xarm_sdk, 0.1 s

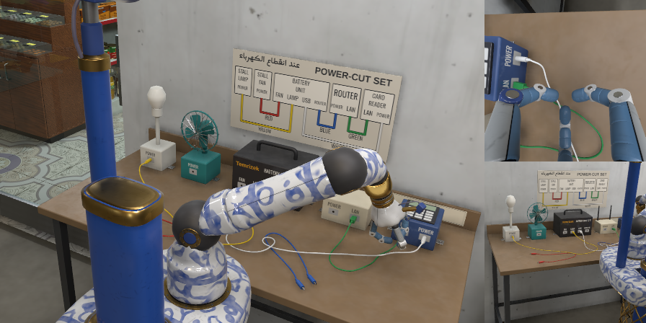R 549 -336 87, 28 -33 -90, -88 28 -38, 23, tips 0 -20 133, 17 10 133, -17 10 133. Base. Camera -720 -561 894, 78 45 -43, 52 -85 4
arm.set_servo_cartesian([548.6, -336.0, 86.6, -157.1, -12.5, -112.7])
arm.set_gripper_position(137)
arm.move_thumb(0.0, -19.7, 133.0)
arm.move_index(16.6, 10.0, 132.8)
arm.move_middle(-16.9, 9.5, 132.8)
base.move(0.0, 0.0, 0.0)

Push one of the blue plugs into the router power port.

arm.set_servo_cartesian([525.8, -309.5, 87.3, -157.4, -10.9, -128.1])
arm.set_gripper_position(138)
arm.move_thumb(0.0, -20.4, 133.1)
arm.move_index(16.5, 9.9, 132.9)
arm.move_middle(-16.8, 9.4, 132.8)
